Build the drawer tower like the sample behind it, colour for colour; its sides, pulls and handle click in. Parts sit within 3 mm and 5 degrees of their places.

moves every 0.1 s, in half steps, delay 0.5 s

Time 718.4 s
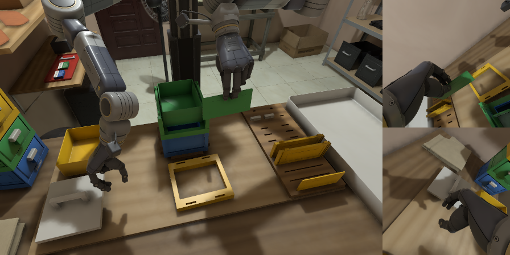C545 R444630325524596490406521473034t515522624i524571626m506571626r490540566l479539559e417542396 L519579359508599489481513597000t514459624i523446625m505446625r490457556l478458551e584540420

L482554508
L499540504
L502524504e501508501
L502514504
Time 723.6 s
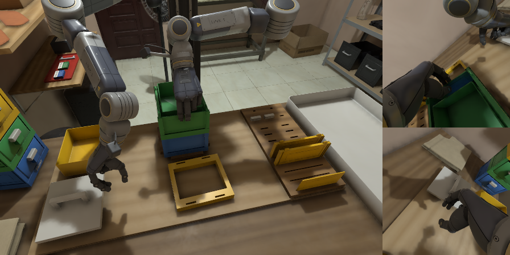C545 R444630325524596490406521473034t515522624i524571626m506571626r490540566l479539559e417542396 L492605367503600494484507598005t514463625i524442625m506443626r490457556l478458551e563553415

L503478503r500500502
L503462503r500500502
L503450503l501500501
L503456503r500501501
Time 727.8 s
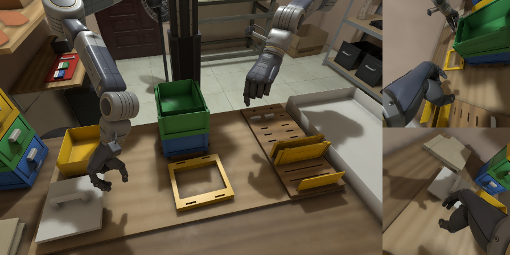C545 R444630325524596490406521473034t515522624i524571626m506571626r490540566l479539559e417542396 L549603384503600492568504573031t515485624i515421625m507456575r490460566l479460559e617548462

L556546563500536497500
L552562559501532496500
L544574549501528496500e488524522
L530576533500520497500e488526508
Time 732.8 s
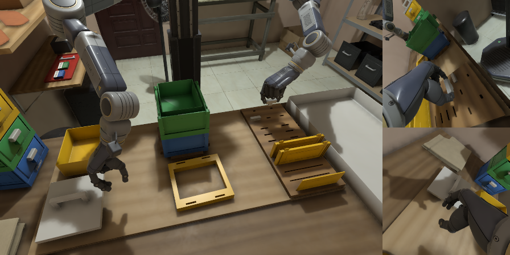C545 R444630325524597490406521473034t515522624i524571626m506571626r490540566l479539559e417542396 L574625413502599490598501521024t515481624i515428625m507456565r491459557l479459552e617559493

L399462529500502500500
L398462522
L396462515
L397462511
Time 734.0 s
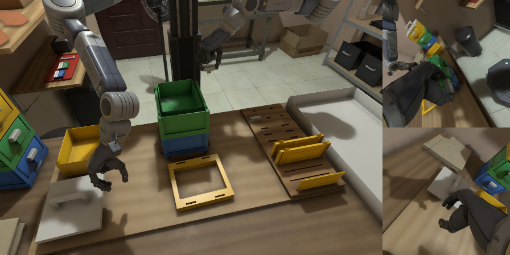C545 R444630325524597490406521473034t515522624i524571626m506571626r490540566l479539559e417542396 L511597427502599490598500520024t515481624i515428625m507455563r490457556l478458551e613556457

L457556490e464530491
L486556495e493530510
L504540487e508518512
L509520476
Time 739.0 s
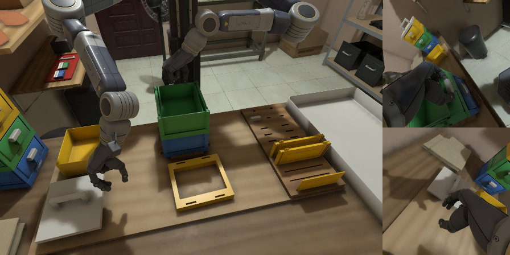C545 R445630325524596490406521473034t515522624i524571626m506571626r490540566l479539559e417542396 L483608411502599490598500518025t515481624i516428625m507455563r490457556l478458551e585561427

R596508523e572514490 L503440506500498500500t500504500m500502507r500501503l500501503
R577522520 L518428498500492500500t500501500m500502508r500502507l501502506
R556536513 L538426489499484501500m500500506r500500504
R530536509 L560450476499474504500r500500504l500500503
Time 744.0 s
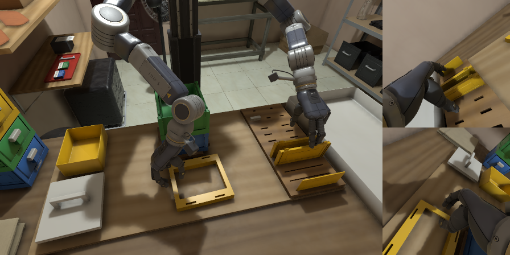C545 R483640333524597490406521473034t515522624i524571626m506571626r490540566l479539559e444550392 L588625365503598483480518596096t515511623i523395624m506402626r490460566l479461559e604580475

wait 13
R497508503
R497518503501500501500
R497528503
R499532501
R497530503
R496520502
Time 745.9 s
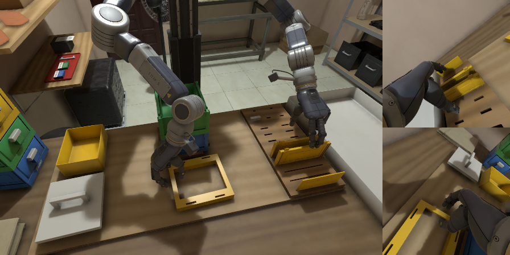C545 R483640333524597490406521473034t515522624i524571626m506571626r490540566l479539559e444550392 L588625365503598483480518596096t515512623i524394624m506394625r490460566l479461559e604580475

R499510501
Rm500501500 L499498501
hold
hold
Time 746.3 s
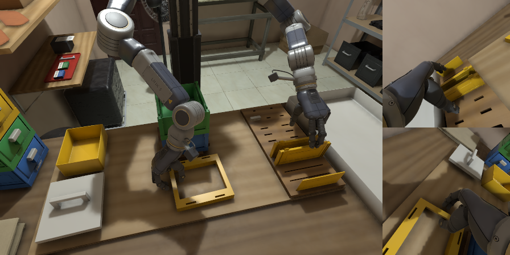C545 R483646333524597491406520473034t515522624i524571626m506571626r490540566l479539559e447554393 L588625365503598483480518596096t515512623i524394624m506394625r490460566l479461559e604580475

R500502503m500502501
hold
hold
hold
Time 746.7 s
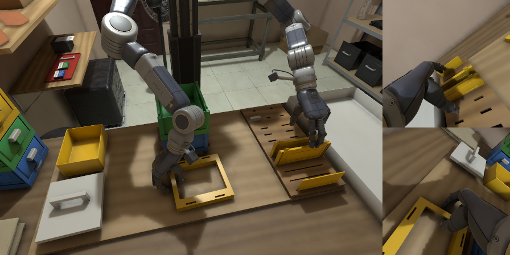C545 R483648333523597491406520473033t515522624i524571626m506570625r490540566l479539559e448556394 L588624365503598483480518596096t515512623i524394624m506394625r490460566l479461559e604580475

hold
Rm500502502
hold
Rm500503502
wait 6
Rm501504502
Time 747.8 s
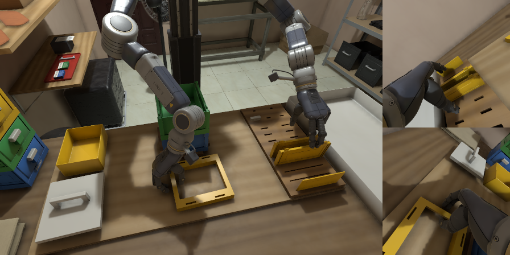C545 R483648333523597491406520473034t515522624i524571626m506571625r490540566l479539559e449556394 L588624365503598483480518596096t515512623i524394624m506394625r490460566l479461559e604580475

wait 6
Rt500504501i500494500m500496501 Lt500486502i500513502m500508500
Rm500495500 Lt500482502i500516502m500512500
Rt500504500i500493500m500495500 Lt500484501i500514501m500512500
Rt500506500i500493500m500494500 Lt500488500i500510500m500512500
Rt500506500i500493500m500495500 Lt500487500i500509500m500512500
Rt500505500i499493500m500495500 Lt500485500i500510500m500512500
Rt500505500i499493500m500495500 Lt500488500i500510500m500512500
Ri500498499m500495500 Lt500491500i500511500m500512500
Rt500501500m500495500 Lt500491500i500513500m500512500
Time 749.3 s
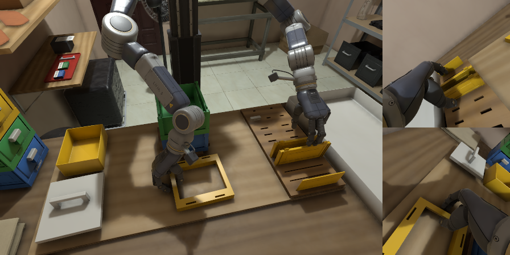C545 R482649333523597491406519473025t515526625i524565626m507567625r490540566l479539559e449556394 L588624365503598483480518596074t515496625i524409626m506405625r490460566l479461559e604580475

Rt500501499m500495500 Lt500491500i500513500m500512500
Rt500505499i499497500m500499500 Lt500497500i500507500m500507500
Rt501513496i499494498m499497498r500500499l500500499 Lt500496500i500505500m500506500
Rt502521494i498491497m499495497r500500497l501500497 Lt500497499i500504499m500501499
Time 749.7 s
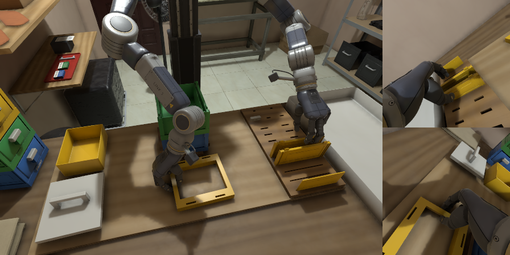C545 R483649333523597491406520473014t515531625i524559626m507562625r490540566l479539559e449556394 L588624365503598483480518596048t515482625i524419626m506418625r490460566l479461559e604580475

Rt502524492i498489496m499491496 Lt501490497i499506498m500504498r500500499l500500499
R497492503r500500497l501501497 Lt500499500i500500499m500502500r500500501l500501500
R497482503m500491496r500500497l501500498 Lm500501501
R501462501l500500498e491472492 Li501497501r500500501
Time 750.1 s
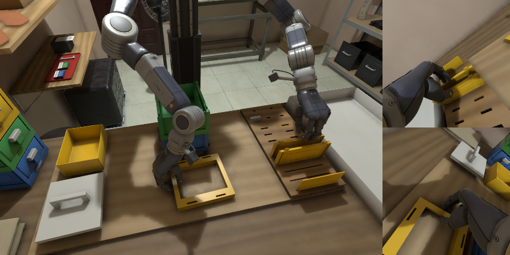C545 R483649333523597491406520473012t515530625i524558626m507557626r490540566l479539559e448556394 L588624365503598483480518596021t515471625i524436626m506434626r490460566l479461559e604580475

R507440501500496497500t503522492r500500497l500500498e487460485
R526428502501488499500e491456489
R553424505501478499500r500501497l500501498e505460491
R575426507501468499500e520462494
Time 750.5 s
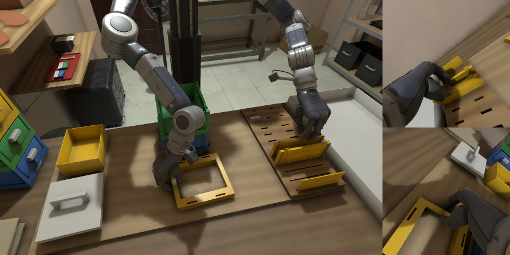C545 R483649333523597491406520473009t515533625i524557626m506558625r490540563l479539556e448555394 L588625365503598483480518596011t516465623i523441625m506438624r490460565l478461559e604580475

R587432507501464499500e534464496
R591436505503462497500t504522492r499501499l500501499
R591436505501462496500
R588436505500462497500
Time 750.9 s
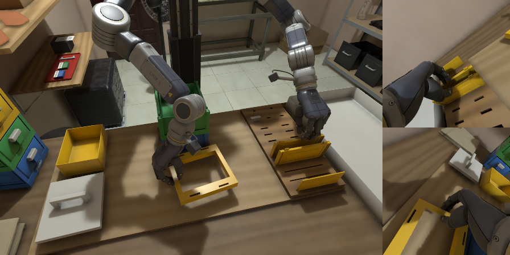C545 R485638333524597492407520469009t514533625i524557626m507558625r490540559l479540554e445548392 L588624365503598483480518596016t515468624i524437625m506437625r490460566l478461559e604580475

R588436505500462497500r500501499l500501499
R577438508503462497500e538470506
R559438513503462497500
R536436520501462499500
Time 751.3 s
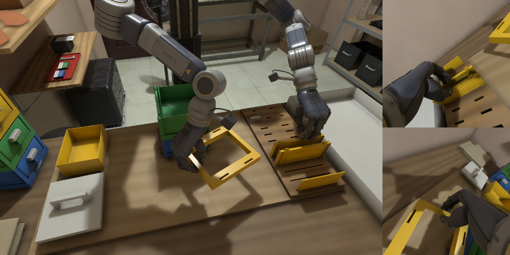C545 R504623334526596499418522447009t514533625i524557626m507558625r490541557l479541552e451540391 L588624365503598483480518596016t515469624i524437625m506437625r490460566l478461559e604579475

R511436526501462499500
R482436535503462497500
R458436543503462497500
R440436548503462497500e404458501
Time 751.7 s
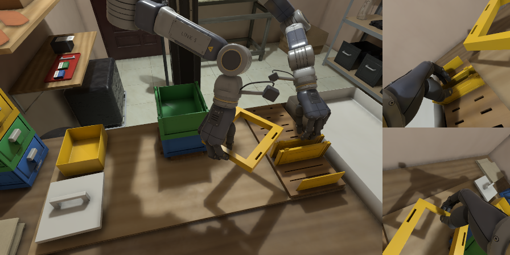C545 R523609336527596508437524426009t515533625i524557626m507558625r490542556l478542551e460534391 L588625365503598483480518596016t515469624i524437625m506437625r490460566l478461559e604580475

R430438549504462498500e397456511
R424438552504460498500
R423438554503460500500i497489495m498490495r500501500
R424440552503462500500
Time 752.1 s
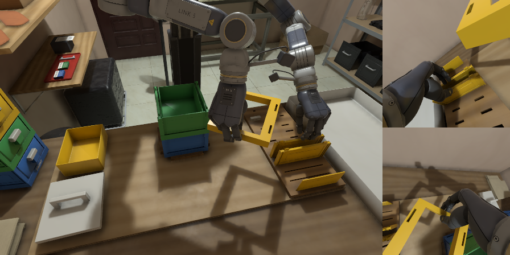C545 R526596341524596517461525411009t515533625i524557626m507558625r490542556l478542551e453527390 L588625365503598483480518596016t515469624i524437625m506437625r490460566l478461559e604580475

R427442550506464500500
R435460544506468500500e428490534
R446494537503474500500e443500529
R463534526503482500500
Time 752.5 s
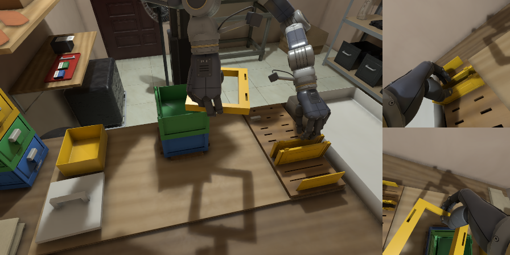C545 R512582352519595524489526404009t515533625i524557626m507558625r490542556l478542551e431517392 L588625365503598483480518596016t515469624i524437625m506437625r490460566l478461559e604580475

R483570512
R497586503
R499584501e502542491
R499564501500500500500e503530494
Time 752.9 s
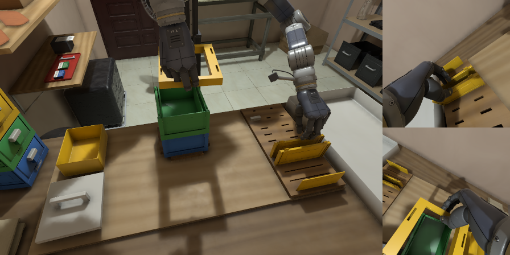C545 R497571362511595530515528405009t515533625i523557625m506557625r490543556l478542551e412513400 L588624365503598483480518596016t515469624i524437625m506437625r490460566l478461559e604580475

R499542504e504518496
R499524504
R500514503i498488496m500492496
R499508501
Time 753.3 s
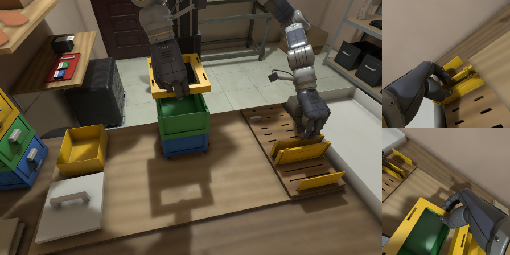C545 R492584366509594532522529407009t515533625i523557625m506557625r490543556l478542551e407521401 L587624365503598483480518596016t515469624i524437625m506437625r490460566l478461559e604580475

hold
hold
hold
R500498503501504499500
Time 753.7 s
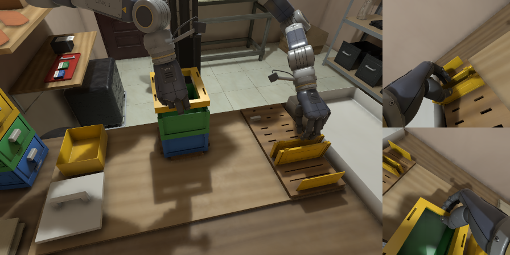C545 R492594366509594532522529407009t515533625i523557625m506557625r490543556l478542551e407525400 L588624365503598483480518596016t515469624i524437625m506437625r490460566l478461559e604580475

R500498503501506496500
R500502503501506496500
R499504501501502499500
R499506501
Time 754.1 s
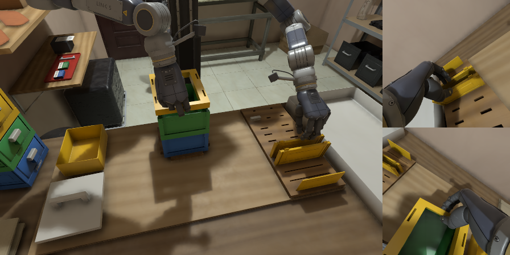C545 R492596366509594532522529407009t515533625i524557626m506557625r490543556l478542551e407526400 L588625365503598483480518596016t515469624i524437625m506437625r490460566l478461559e604580475

R500508503
R500510503t503521493
R499510501
R499510501
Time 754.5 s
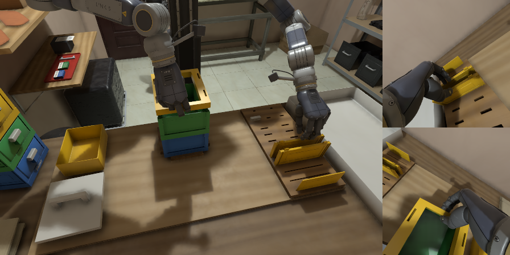C545 R492596366512594532520529406009t515533625i524557626m506557625r490543556l478542551e406527401 L588624365503598483480518596016t515469624i524437625m506437625r490460566l478461559e604580475

R499510501
R499506504496500499500
R499500504493500499500
R497498506491500498500
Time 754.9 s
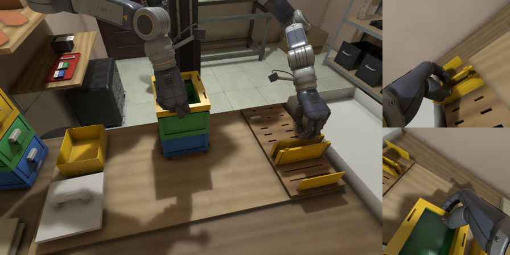C545 R492598366512594532520530407009t515533625i524557626m506557625r490543556l478542551e407528400 L588624365503598483480518596016t515469624i524437625m506437625r490460566l478461559e604580475

R499498504491500498500
R499498504491500498500
R499498504493500499500e499494501
R499498504496500499500
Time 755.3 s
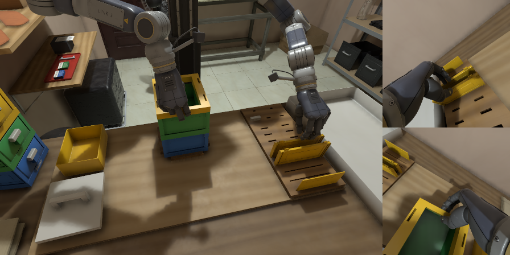C545 R492600366513594530520528406009t515532625i524556626m506557625r490543556l478542551e406529400 L588624365503598483480518596016t515469624i524437625m506437625r490460566l478461559e604580475

R499498504497500500500
hold
hold
Rt502516495i498491496m500494498 L499506504500498500500
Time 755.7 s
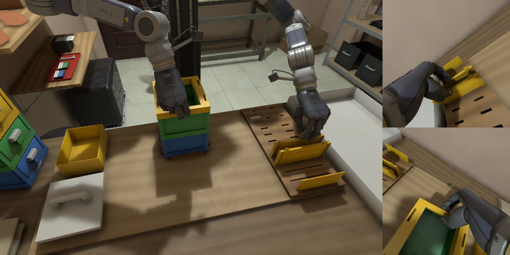C545 R492600366514596524520521404009t515532625i524556626m506557625r490543556l478542551e405529402 L588625365503598483480518596016t515469624i524437625m506437625r490460566l478461559e604580475

Rt501506499i499497499m500498499 L499514504
Rt500499500i500501500m500501500 L499524504
R499496501t500498500i500502500m500502500 L499528504
R499488501t500497500i500503500m500503500 L500524503
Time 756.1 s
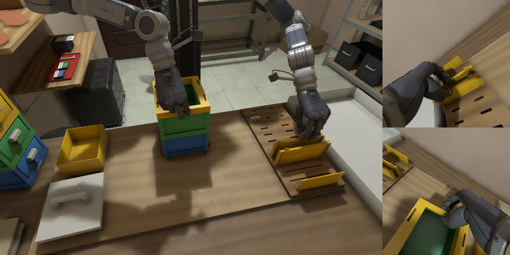C545 R492600366514596523520519404009t515533625i524556626m506557625r490543556l478542551e404528402 L588624365503598483480518596016t515469624i524437625m506437625r490460566l478461559e604580475

R499476501t500496500i500504500m500504500 L499518501
R500456503t500493499i500510500m500508500r500499502l501498502 L499510501
R496438502t500496499r500498506l500499503e495466506
R479426497m500505500r500499504l500499504e486456515 L500500503
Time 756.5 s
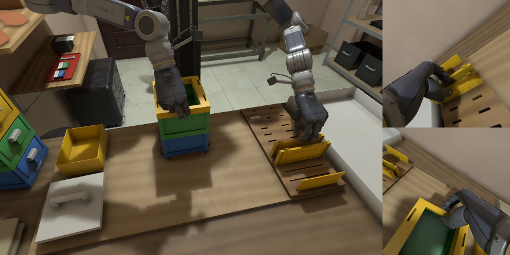C545 R492600366514596523520520404012t515531625i524558626m506559625r490543556l478542551e404528402 L587628365503598483479517596016t515469624i524437625m506437625r490460566l478461559e603582475

R457426493500500503500i500501500r500499503l500499503
R432460489502500504500r500500502l501497504
R410498482503498506500l501498503
R402526480503498506500r500500502l501500503e453514541
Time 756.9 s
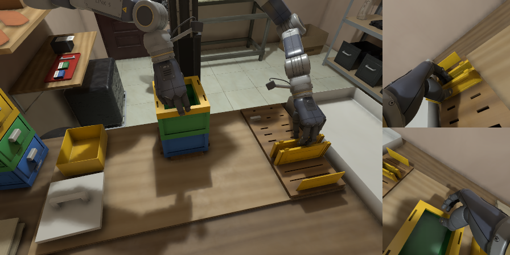C545 R492593366514596523521519404025t514526625i524565626m506565625r490542557l478541552e404526402 L588632365504598483479518596016t515469624i524437625m506437625r490460566l478461559e601583476

R402536480502498507500t501501500r500500502l500500502e456518541 Lm500501500
R404540480502498507500r500500502e462522538
R406540481502498507500r500500502l500500501e467522535
R406540481502500507500e472520534
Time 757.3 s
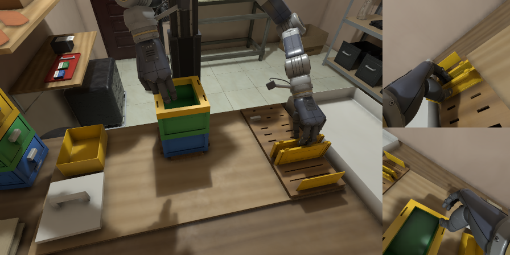C545 R481582364512597523520520404028t514525624i524568626m506568625r490541562l479539557e398519408 L588632365503598483479518596016t515469624i524437625m506437625r490460566l478461559e601583476

R406540481502500507500r500499501e476520532 Lm500500499
R406540481502498507500e480524528 Le504496496
R406538481502498507500e481526526
R404538480502498507500e487522520
